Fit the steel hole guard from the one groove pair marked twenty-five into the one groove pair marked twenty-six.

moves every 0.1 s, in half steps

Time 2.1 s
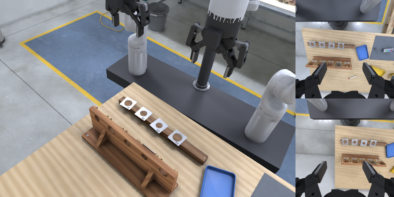C546 R485598410500600500579500439085e487535487 L540600370500600500579500439085e614534394

L500500500500500500460
L490504493500492500460
L477512484503480501460
L467518476504472500500
L462520471504468500500
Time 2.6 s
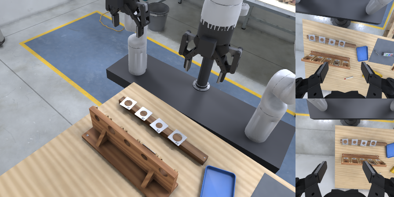C546 R485598410500600500579500439085e487535487 L536602367500600502587501450079e609535391

L461524472503466501460
L463528473503466501460
L463526473504466500467
L463528473505466502500
L464530475503466503500
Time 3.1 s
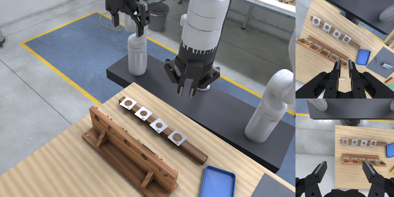C546 R485598410500600500579500439085e487535487 L524610358498600506599503485018e598537386

L465530476503468501500
L465532476504468500500
L467534476503466501500
L469536477503466501500
L468538479503466503500
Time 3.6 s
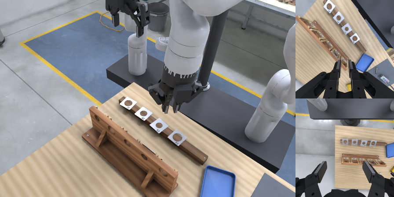C546 R485598410500600500579500439085e487535487 L516619352496600508599502514018e589540381

L471540476503466503500
L473538479503466503500
L472540482504466500500
L474542481504466500500
L476546482503466501500
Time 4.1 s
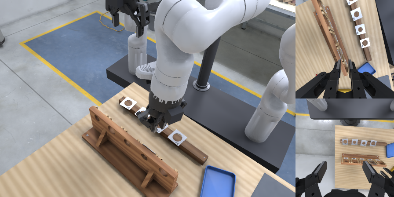C546 R485598410500600500579500439085e487535487 L507632346493599510587501550018e582544377

L480546485503466501500
L482546489503466503500
L486550489503466503500
L490546493503474501500e486506504
L494540496501482502500
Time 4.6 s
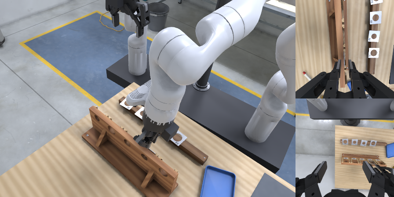C546 R485598410500600500579500439085e487535487 L503645343489599511569500573018e577546375

L497532499501490502500
L500526500500496500500
L500518500
L501512502
L500506500
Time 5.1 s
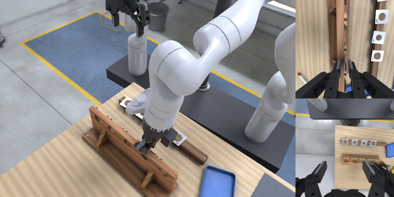C546 R485598410500600500579500439085e487535487 L503650343488599510566500575018e575547375

hold
hold
L500500500500500500481
hold
hold
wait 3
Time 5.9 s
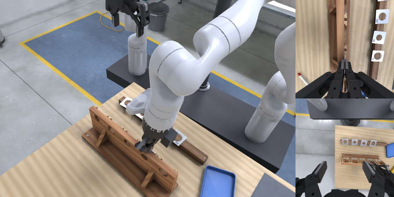C546 R485598410500600500579500439085e487535487 L503650343488599510566500575001e575547375

hold
hold
L500492500
L500484500
L500474500
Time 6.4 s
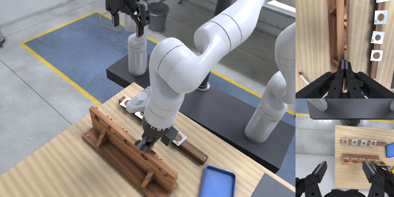C546 R485598410500600500579500439085e487535487 L503648343488599510566500575000e576547375

L500470500
L500466500
L500466500
L500466500
L496470502
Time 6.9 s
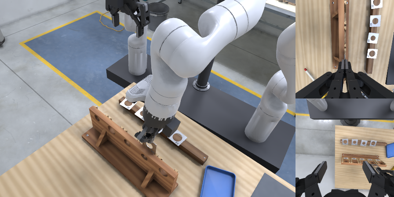C546 R485598410500600500579500439085e487535487 L503639343488599510566500575000e578546376

L487478510
L475484522501502502500
L461490535503500503500
L452492544504498505500
L440496556505500506500
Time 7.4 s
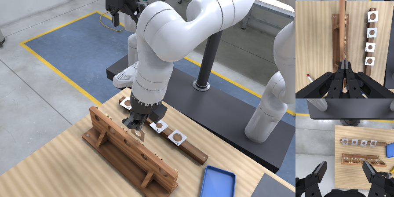C546 R485598410500600500579500439085e487535487 L493635352486598513566500575000e575547377

L431496565506500508500
L427498567506500508500e465516516
L427500567508500507500e462518518
L433502564506500508500
L437504560505498506500
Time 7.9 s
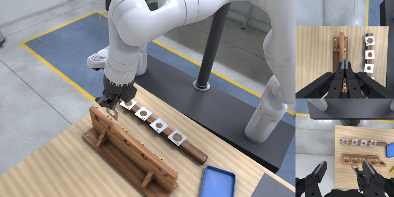C546 R485598410500600500579500439085e487535487 L473635370479596519566500575000e565551381

L446506551
L458508537501500502500
L470508525
L480508518
L491508509
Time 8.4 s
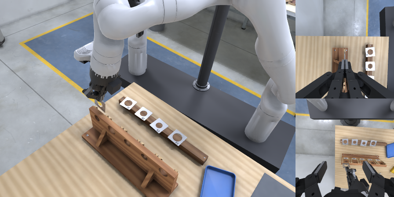C546 R485598410500600500579500439085e487535487 L464637378478596519566500575000e558556384

hold
hold
L500498500
hold
L500506500
L502512499
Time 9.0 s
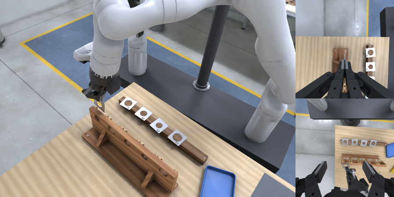C546 R485598410500600500579500439085e487535487 L464638378478596519566500575000e557556384

L499512498
L498506496
L497502495
L497500495
L501500493499500498500
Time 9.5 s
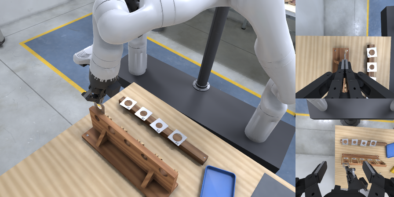C546 R485598410500600500579500439085e487535487 L464639377478596519566500575000e557557383

L504502494496500495500
L500504500491500491500
L493508510487500486500
L493512510487502486500
L497512508492502493500
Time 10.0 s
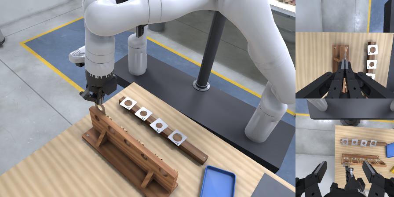C546 R485598410500600500579500439085e487535487 L463641378487598512566500575000e550562386

L499508503
hold
hold
hold
L501508502
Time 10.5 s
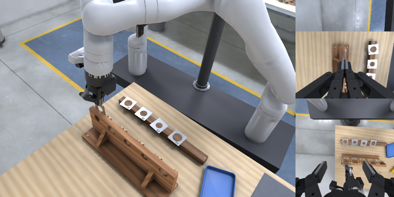C546 R485598410500600500579500439085e487535487 L463642378488599510566500575000e550562387

L501518502
L500524500
L500524500
L500524500
L501520502
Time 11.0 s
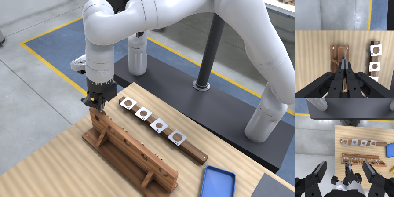C546 R485598410500600500579500439085e487535487 L463649378488599511566500575000e550562387

L500514500
L500510500
hold
hold
hold
L500500500499500498510
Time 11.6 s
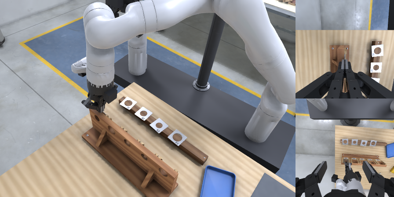C546 R485598410500600500579500439085e487535487 L463650378488599511566500575000e549562387

L500500500499500498508
hold
L500500500
hold
hold
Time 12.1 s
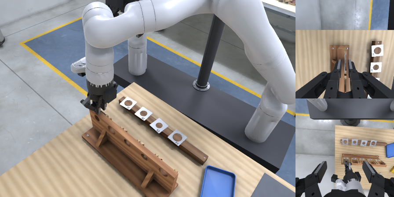C546 R485598410500600500579500439085e487535487 L463650378489599510566500575014e549563387

hold
hold
L502482499
L509462500
L521444502
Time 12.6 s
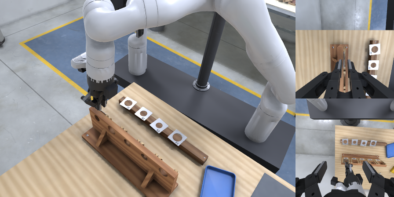C546 R485598410500600500579500439085e487535487 L465645378488599510566500575014e550562387

L533442505
L544448504
L549456506
L546468505
L536478506
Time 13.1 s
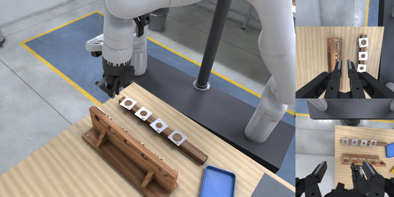C546 R485598410500600500579500439085e487535487 L477633380488599510566500575014e562552389

L519490502
hold
L500500500
hold
L500500500
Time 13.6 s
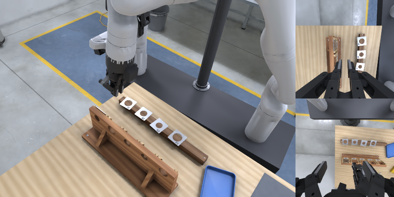C546 R485598410500600500579500439085e487535487 L478632380488599510566500575014e564551389

hold
hold
hold
hold
hold
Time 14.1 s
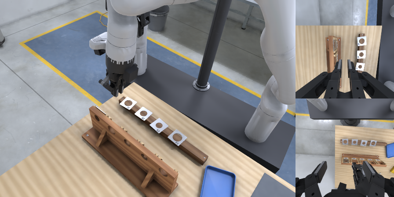C546 R485598410500600500579500439085e487535487 L478632380489599510566500575014e564551389

hold
hold
hold
hold
hold
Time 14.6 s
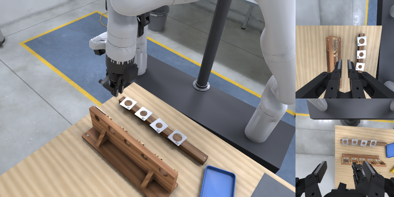C546 R485598410500600500579500439085e487535487 L478632380489599510566500575014e564551389

done
